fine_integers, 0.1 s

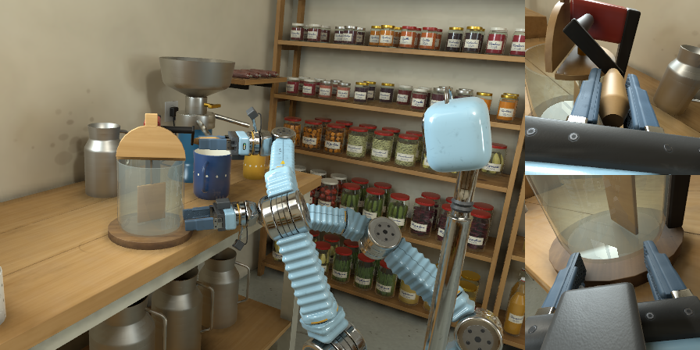R 385 515 895, 4 100 -9, 100 -4 0, 70. L 451 473 1093, 9 100 -3, 100 -9 -1, 28. Camera -822 668 1373, 92 -27 -27, -26 -96 7
38491,51497,89499,-13053,-12594,-11891,7000,45098,47305,109286,-12971,-11787,-12546,2776

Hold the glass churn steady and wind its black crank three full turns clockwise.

38434,51685,87696,-13348,-13008,-11595,7000,41842,47713,107435,-13007,-11914,-12530,2345
